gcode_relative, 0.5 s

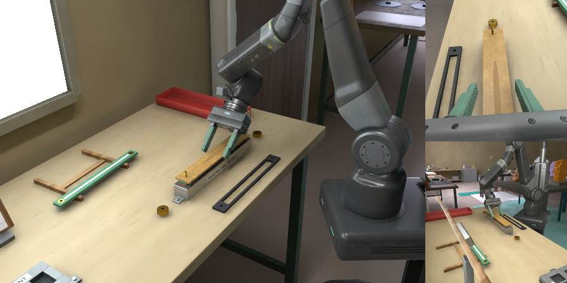R 471 -114 64, 42 61 -67, 83 -56 0, 60. Base. Camera 458 975 705, 2 -87 -49, -100 0 -3

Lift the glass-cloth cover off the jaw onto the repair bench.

G91 G1 X-0.1 Y-0.1 Z-0.1 A0.0 B-0.1 C0.0 S35.3
